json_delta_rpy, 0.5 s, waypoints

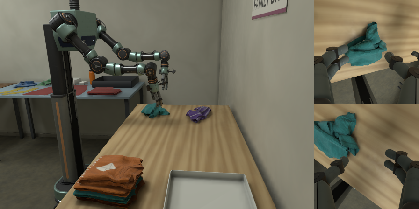R 606 -119 141, 5 35 -94, 53 -80 -27, 69, tips 0 -44 145, 12 43 146, -12 42 146. L 625 120 184, 0 -35 -94, -1 -94 35, 69, tips 0 44 145, 12 -42 146, -12 -42 146. Base. Camera 874 -1634 565, -16 95 -28, 99 16 -3

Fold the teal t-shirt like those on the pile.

{"right": {"position": {"x": -21.8, "y": 25.5, "z": -39.8}, "rotation": {"roll": -6.6, "pitch": -13.5, "yaw": 32.0}, "grip": 0.56, "thumb": {"thumb_x": 0.0, "thumb_y": -1.0, "thumb_z": 0.0}, "index": {"index_x": 0.0, "index_y": -1.0, "index_z": 0.0}, "middle": {"middle_x": 0.0, "middle_y": 0.4, "middle_z": 0.0}}, "left": {"position": {"x": 0.0, "y": -0.2, "z": 0.0}, "thumb": {"thumb_x": 0.0, "thumb_y": -0.3, "thumb_z": 0.0}, "index": {"index_x": 0.0, "index_y": -0.4, "index_z": 0.0}, "middle": {"middle_x": 0.0, "middle_y": 0.5, "middle_z": 0.0}}, "base": {"forward": 0.0, "left": -0.1, "turn_left": 0.0}}
